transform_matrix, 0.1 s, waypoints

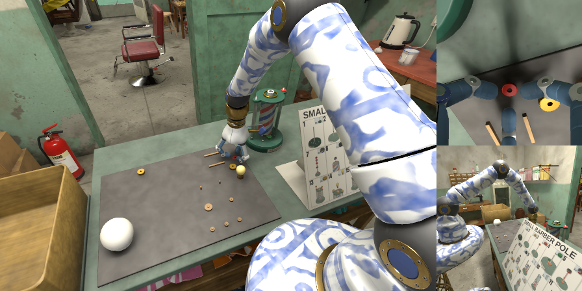R 550 -138 20, 0 0 -100, -46 89 0, 29, tips 0 -23 133, 20 11 133, -20 11 132. Base. Camera 113 249 589, 61 -44 -66, -59 -80 -1
matrix: -0.890 -0.455 -0.001 0.550 -0.455 0.890 0.000 -0.138 0.000 0.001 -1.000 0.020; gripper: 0.029; thumb: 0.000 -0.023 0.133; index: 0.020 0.011 0.133; middle: -0.020 0.011 0.132
base: 0.000 0.000 0.000

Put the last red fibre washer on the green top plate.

matrix: -0.891 -0.455 -0.001 0.549 -0.455 0.891 0.002 -0.138 0.000 0.002 -1.000 0.010; gripper: 0.030; thumb: 0.000 -0.022 0.132; index: 0.021 0.012 0.134; middle: -0.019 0.011 0.132
